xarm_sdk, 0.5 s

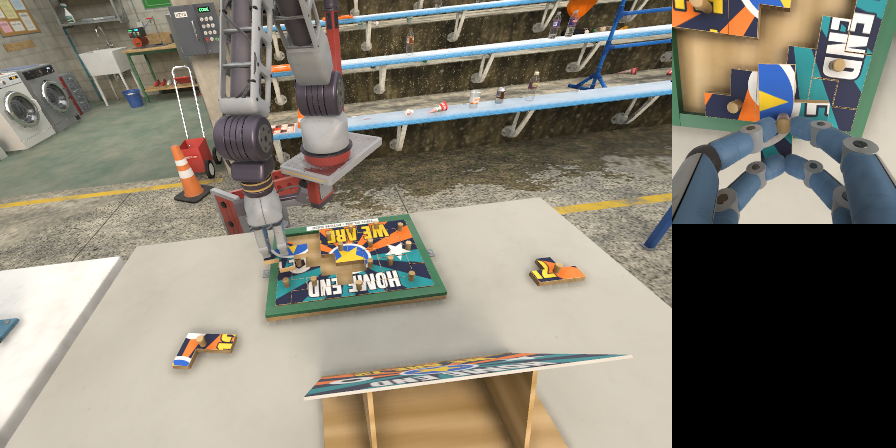R 454 -449 900, 0 0 -100, 73 -68 0, 8, tips 18 -12 146, 18 12 146, -18 6 144, -18 -5 144. Base. Camera 872 -768 1335, -48 63 -61, 83 55 -8
arm.set_servo_cartesian([453.5, -448.7, 899.6, -180.0, -0.1, 47.2])
arm.set_gripper_position(54)
arm.move_thumb(18.5, -12.2, 146.1)
arm.move_index(18.4, 11.8, 146.1)
arm.move_middle(-18.4, 5.9, 144.0)
arm.move_ring(-18.4, -5.5, 144.2)
base.move(0.0, 0.0, 0.0)

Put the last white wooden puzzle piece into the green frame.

arm.set_servo_cartesian([542.6, -395.7, 896.4, -180.0, -0.6, 43.5])
arm.set_gripper_position(0)
arm.move_thumb(18.5, -0.8, 141.3)
arm.move_index(18.4, -4.8, 139.4)
arm.move_middle(-18.4, -3.8, 138.8)
arm.move_ring(-18.4, 4.4, 139.0)
base.move(0.0, -0.1, 0.0)
